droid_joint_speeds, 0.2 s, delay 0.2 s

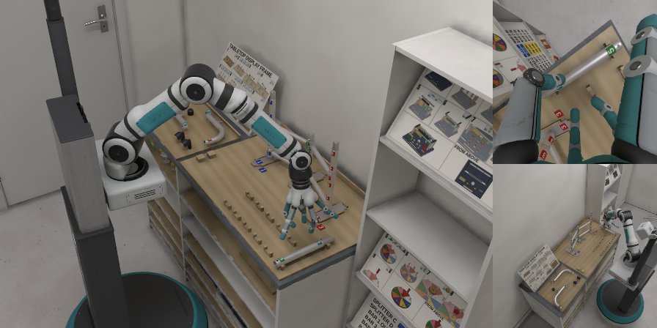R joints 31 41 92 -20 40 -113, 562 -363 130, 0 -26 -97, -12 96 -26, 59, tips 0 -38 146, 112 -37 129, 22 31 147, -22 31 147, -109 -35 133. Torso joints 675. Base. Camera -228 -1590 1488, 34 72 -60, 91 -42 1

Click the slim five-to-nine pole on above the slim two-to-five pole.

[0.04, 0.17, -0.10, 0.01, 0.02, -0.03, 0.62, 0.000, 0.000, 0.000, 0.000, 0.000, 0.000, 0.000, 0.000, 0.000, 0.000, 0.000, 0.000, 0.000, 0.000, 0.000, 0.000, 0.000, 0.000, 0.00]
